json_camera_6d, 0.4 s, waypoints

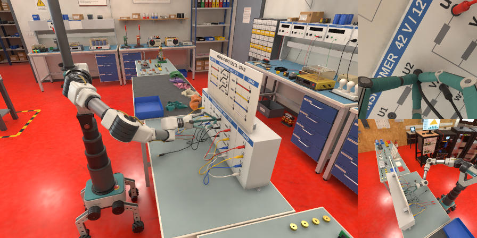R 219 4 1229, 97 -9 21, -2 88 47, 3, tips 0 -6 198, 8 4 199, -9 4 199. Base. Camera 1619, -1 -88 -48
{"arm": {"position": [0.219, 0.004, 1.229], "rotation": [0.222, 0.464, -0.857, -0.023, 0.882, 0.472], "gripper": 0.003, "thumb": [0.000, -0.006, 0.198], "index": [0.008, 0.004, 0.199], "middle": [-0.009, 0.004, 0.199]}, "base": [0.000, 0.000, 0.000]}

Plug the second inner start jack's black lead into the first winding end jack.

{"arm": {"position": [0.195, 0.003, 1.220], "rotation": [0.221, 0.466, -0.857, -0.051, 0.883, 0.467], "gripper": 0.009, "thumb": [0.000, -0.009, 0.198], "index": [0.010, 0.005, 0.199], "middle": [-0.010, 0.005, 0.199]}, "base": [0.000, 0.000, 0.000]}
